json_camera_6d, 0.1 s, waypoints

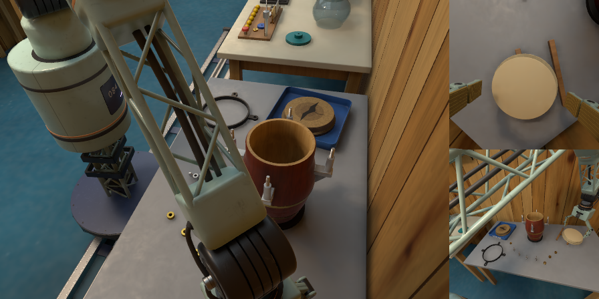R 56 348 621, 9 67 74, 90 -38 23, 176. Base. Camera 1470, -7 -69 -72
{"arm": {"position": [0.056, 0.348, 0.621], "rotation": [-0.433, -0.642, 0.633, 0.897, -0.380, 0.227], "gripper": 0.176}, "base": [0.000, 0.000, 0.000]}

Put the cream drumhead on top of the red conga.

{"arm": {"position": [0.071, 0.373, 0.624], "rotation": [-0.434, -0.658, 0.615, 0.890, -0.418, 0.182], "gripper": 0.176}, "base": [0.000, 0.000, 0.000]}
